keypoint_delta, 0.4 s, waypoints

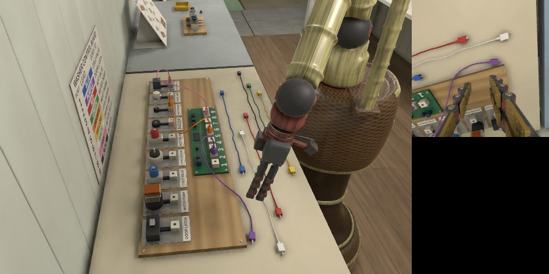R 124 654 622, -22 98 1, -15 -2 -99, 36. Base. Camera 807, -1 62 79, 100 1 0

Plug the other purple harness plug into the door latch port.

R519535483467490505476493504 B500500500
